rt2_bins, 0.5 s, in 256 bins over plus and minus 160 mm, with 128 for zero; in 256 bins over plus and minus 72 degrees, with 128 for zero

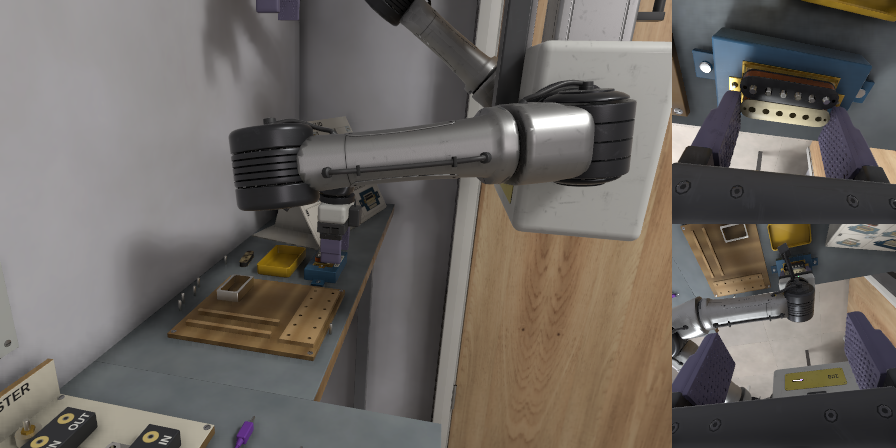R 500 30 487, 0 0 -100, 0 -100 0, 94. L 393 13 48, 0 -1 -100, 0 -100 1, 67. Base. Camera 211 849 381, 20 -93 -31, -97 -22 3

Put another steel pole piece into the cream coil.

0 128 128 128 128 128 128 0 128 130 137 128 128 128 52 128 128 128
